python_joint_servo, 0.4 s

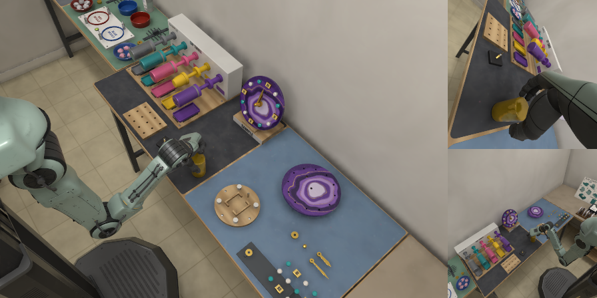R joints 11 2 132 25 -99 -59, 517 1 98, 27 -21 -94, 60 80 0, 70, tips 20 11 148, 31 100 150, 8 101 149, -13 48 80. Torso joints 604. Base. Camera 131 -614 1210, 36 44 -82, 78 -63 1
arm.servo_j([0.191, 0.027, 2.308, 0.439, -1.726, -1.033])
arm.gripper.move(0.070)
arm.move_thumb(0.020, 0.011, 0.148)
arm.move_index(0.031, 0.100, 0.150)
arm.move_middle(0.008, 0.101, 0.149)
arm.move_ring(-0.013, 0.048, 0.080)
torso.move(0.604)
base.move(0.000, 0.000, 0.000)

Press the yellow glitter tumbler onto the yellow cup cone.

arm.servo_j([0.191, -0.007, 2.273, 0.436, -1.661, -1.064])
arm.move_thumb(0.019, 0.011, 0.148)
arm.move_index(0.031, 0.101, 0.150)
arm.move_middle(0.008, 0.100, 0.149)
base.move(0.000, 0.000, -0.001)
